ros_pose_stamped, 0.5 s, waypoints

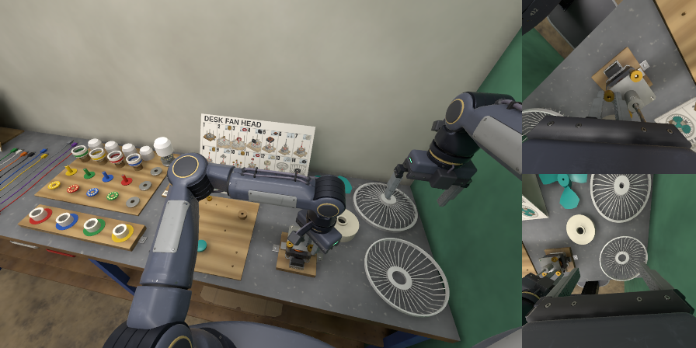R 465 -281 283, 0 0 -100, -1 -100 0, 110. L 380 -64 113, 0 0 -100, 71 71 0, 19. Base. Camera 53 15 712, 69 14 -71, 19 -98 0
right_pose: {position: {x: 0.4651, y: -0.2806, z: 0.2833}, orientation: {x: -1.000, y: 0.004, z: 0.000, w: 0.000}}
right_gripper: {position: 0.1100}
left_pose: {position: {x: 0.3797, y: -0.0641, z: 0.1131}, orientation: {x: 0.383, y: 0.924, z: 0.001, w: 0.001}}
left_gripper: {position: 0.0187}
base: {forward: 0.0000, left: 0.0000, turn_left: 0.000}

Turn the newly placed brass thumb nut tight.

right_pose: {position: {x: 0.4651, y: -0.2808, z: 0.2835}, orientation: {x: -1.000, y: 0.004, z: -0.001, w: 0.000}}
left_pose: {position: {x: 0.3795, y: -0.0647, z: 0.1129}, orientation: {x: 0.345, y: 0.939, z: 0.001, w: 0.000}}
left_gripper: {position: 0.0337}
base: {forward: 0.0001, left: 0.0000, turn_left: 0.000}
